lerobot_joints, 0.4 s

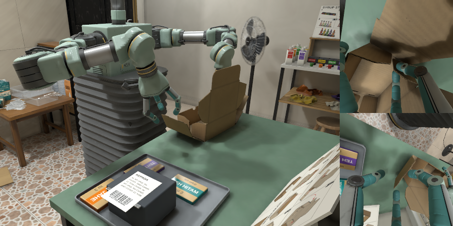R joints 86 60 -74 110 133 -100 -1, 471 -242 137, 9 37 -93, 10 92 38, 59, tips 0 -37 147, 32 19 147, -32 19 147. L joints 95 25 -99 99 114 -95 -19, 529 90 48, 13 -1 -99, 51 86 6, 65, tips 0 8 146, 91 -51 132, -6 -4 138. Torso joints 293. Base. Camera 958 -859 454, -56 74 -38, 80 60 1
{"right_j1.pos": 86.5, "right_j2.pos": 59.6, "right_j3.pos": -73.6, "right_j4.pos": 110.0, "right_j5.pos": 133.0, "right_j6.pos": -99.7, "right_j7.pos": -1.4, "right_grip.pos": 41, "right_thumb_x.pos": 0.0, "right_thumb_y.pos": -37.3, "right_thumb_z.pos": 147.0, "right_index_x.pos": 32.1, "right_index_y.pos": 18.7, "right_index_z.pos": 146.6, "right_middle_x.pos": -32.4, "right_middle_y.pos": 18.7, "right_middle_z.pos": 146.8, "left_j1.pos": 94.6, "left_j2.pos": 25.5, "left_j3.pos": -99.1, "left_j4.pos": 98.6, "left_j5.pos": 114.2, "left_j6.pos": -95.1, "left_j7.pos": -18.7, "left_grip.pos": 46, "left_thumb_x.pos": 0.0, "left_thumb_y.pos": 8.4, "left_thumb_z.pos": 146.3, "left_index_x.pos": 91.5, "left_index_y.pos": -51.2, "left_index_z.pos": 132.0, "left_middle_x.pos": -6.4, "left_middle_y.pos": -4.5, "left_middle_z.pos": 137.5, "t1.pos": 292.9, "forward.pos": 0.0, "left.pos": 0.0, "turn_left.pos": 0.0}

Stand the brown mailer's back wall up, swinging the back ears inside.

{"right_j1.pos": 86.1, "right_j2.pos": 59.9, "right_j3.pos": -73.6, "right_j4.pos": 110.5, "right_j5.pos": 132.5, "right_j6.pos": -99.2, "right_j7.pos": -1.2, "right_grip.pos": 42, "right_thumb_x.pos": 0.0, "right_thumb_y.pos": -37.7, "right_thumb_z.pos": 147.0, "right_index_x.pos": 33.0, "right_index_y.pos": 19.5, "right_index_z.pos": 146.5, "right_middle_x.pos": -33.2, "right_middle_y.pos": 19.5, "right_middle_z.pos": 146.6, "left_j1.pos": 94.6, "left_j2.pos": 25.3, "left_j3.pos": -99.0, "left_j4.pos": 97.7, "left_j5.pos": 115.0, "left_j6.pos": -95.4, "left_j7.pos": -19.4, "left_grip.pos": 35, "left_thumb_x.pos": 0.0, "left_thumb_y.pos": 2.0, "left_thumb_z.pos": 143.4, "left_index_x.pos": 90.6, "left_index_y.pos": -50.9, "left_index_z.pos": 132.7, "left_middle_x.pos": 4.7, "left_middle_y.pos": 4.4, "left_middle_z.pos": 127.5, "t1.pos": 292.8, "forward.pos": -0.1, "left.pos": -0.1, "turn_left.pos": 0.0}
